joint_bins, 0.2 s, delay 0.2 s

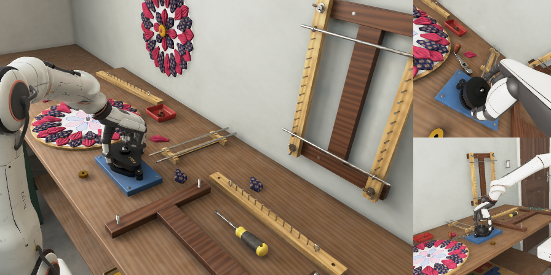R joints -49 2 115 -53 53 59, 475 348 867, -2 1 -100, 100 -2 -2, 60, tips 18 11 177, 21 122 178, 9 64 89, -15 61 79, -31 59 72. Torso joints 335. Base. Camera 7 -564 1524, 57 65 -50, 77 -64 5

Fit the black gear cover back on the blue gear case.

124 131 126 120 137 129 85 128 128 128 128 128 128 128 128 128 128 128 128 128 128 128 128 128 128 128
